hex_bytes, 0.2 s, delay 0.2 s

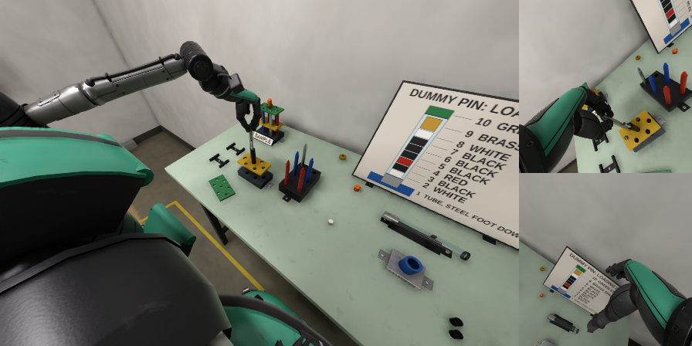R 398 25 275, 0 100 0, 62 0 78, 96, tips 15 -12 123, 21 106 124, 4 106 125, -13 107 122, -28 104 102. L -44 289 463, 1 100 0, -73 1 -68, 1, tips 16 -39 123, 24 -55 125, 6 -56 125, -10 -43 56, -22 -42 51. Base. Head 39 43. Camera 1339, -4 73 68, 100 5 0

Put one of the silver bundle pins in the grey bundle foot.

8008008008008008000008008008008008008008008008008008008008008008007F080880483681B802FFF800800800800800800800800800800800800800800800800800800800800
